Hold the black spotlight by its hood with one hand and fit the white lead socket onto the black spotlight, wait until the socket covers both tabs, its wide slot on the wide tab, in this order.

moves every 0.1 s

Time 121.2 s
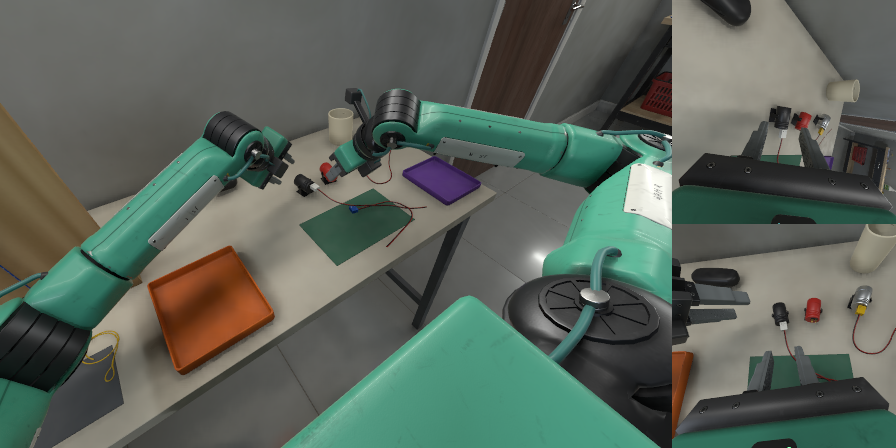C544 R498597390456578545572500570032e613565344 L469600396519573566555436554046e408586285

hold
hold
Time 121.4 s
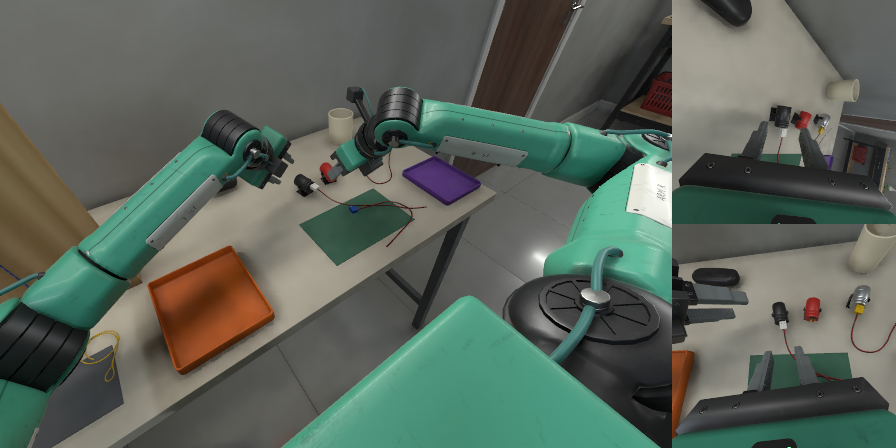C544 R499597389457578545572500570032e614565344 L468599395519573566555436555046e408586285

hold
hold
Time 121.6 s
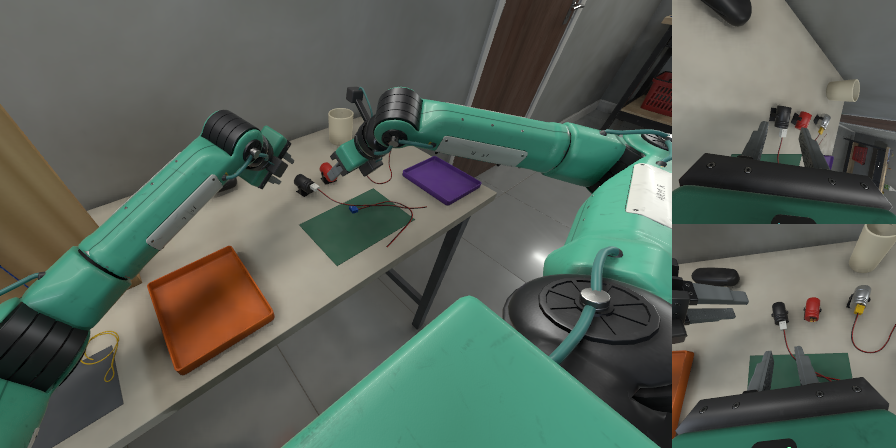C544 R499597389457578544572500570032e614565344 L468599395520573565555436555046e408586285

hold
hold
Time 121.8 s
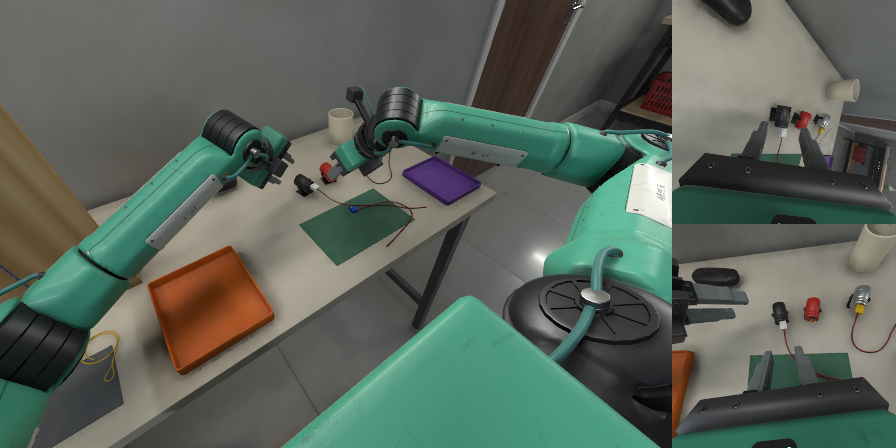C544 R499597389457578544572500570032e614565344 L469599395520573565555436554046e408586285

hold
hold
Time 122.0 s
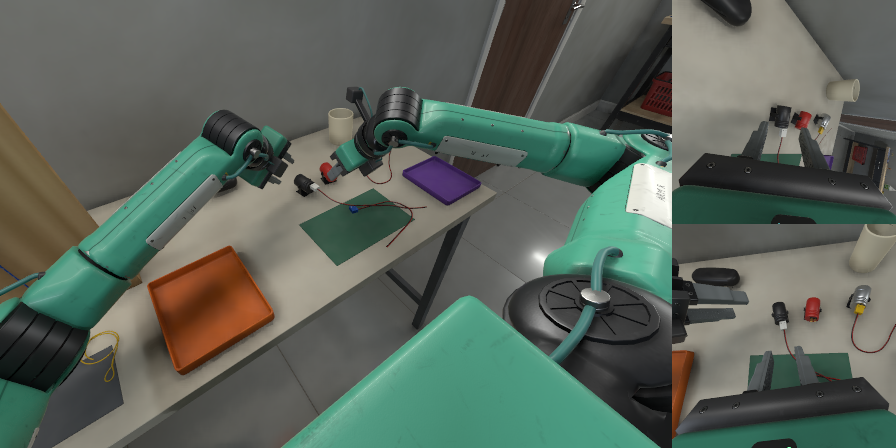C544 R499597389457578544572500570032e614565344 L469599395520573565555436554046e408586285

hold
hold
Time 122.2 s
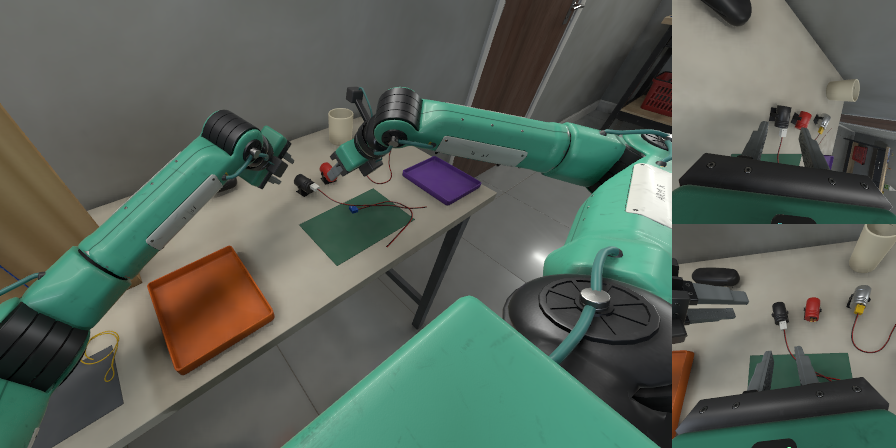C544 R499597389457578544572500570032e614565344 L469599395520573565555436554046e408586285

done
